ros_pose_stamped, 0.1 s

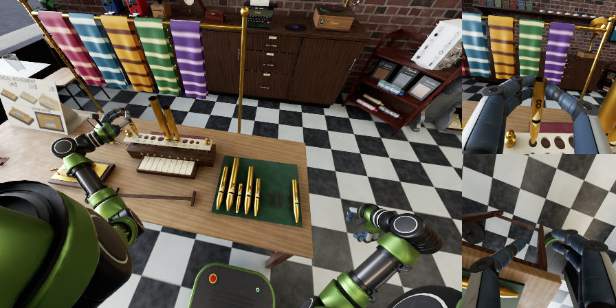R 393 -406 71, 5 -8 -100, -90 -43 -1, 39, tips 0 -29 145, 12 28 146, -12 27 146. L 604 585 289, 100 2 0, 2 -100 0, 14, tips 0 17 145, 12 -14 146, -12 -14 146. Base. Head 11 52. Camera 107 16 770, 61 12 -79, 20 -98 0
right_pose: {position: {x: 0.3925, y: -0.4057, z: 0.0714}, orientation: {x: 0.844, y: -0.534, z: 0.044, w: 0.020}}
right_gripper: {position: 0.0394}
right_thumb: {thumb_x: 0.0000, thumb_y: -0.0290, thumb_z: 0.1451}
right_index: {index_x: 0.0115, index_y: 0.0277, index_z: 0.1464}
right_middle: {middle_x: -0.0115, middle_y: 0.0273, middle_z: 0.1464}
left_pose: {position: {x: 0.6041, y: 0.5850, z: 0.2891}, orientation: {x: -0.708, y: -0.009, z: -0.706, w: 0.006}}
left_gripper: {position: 0.0139}
left_thumb: {thumb_x: 0.0000, thumb_y: 0.0168, thumb_z: 0.1450}
left_index: {index_x: 0.0115, index_y: -0.0141, index_z: 0.1461}
left_middle: {middle_x: -0.0115, middle_y: -0.0144, middle_z: 0.1460}
base: {forward: 0.0000, left: 0.0000, turn_left: 0.000}
head: {pan: 0.201, tilt: 0.902}

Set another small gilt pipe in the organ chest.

right_pose: {position: {x: 0.3926, y: -0.4057, z: 0.0714}, orientation: {x: 0.844, y: -0.534, z: 0.043, w: 0.019}}
right_gripper: {position: 0.0392}
right_thumb: {thumb_x: 0.0000, thumb_y: -0.0291, thumb_z: 0.1450}
right_index: {index_x: 0.0115, index_y: 0.0275, index_z: 0.1463}
right_middle: {middle_x: -0.0115, middle_y: 0.0273, middle_z: 0.1460}
left_pose: {position: {x: 0.6087, y: 0.5851, z: 0.2865}, orientation: {x: -0.709, y: 0.003, z: -0.705, w: -0.006}}
left_gripper: {position: 0.0000}
left_thumb: {thumb_x: 0.0000, thumb_y: -0.0016, thumb_z: 0.1379}
left_index: {index_x: 0.0115, index_y: 0.0032, index_z: 0.1384}
left_middle: {middle_x: -0.0115, middle_y: 0.0019, middle_z: 0.1391}
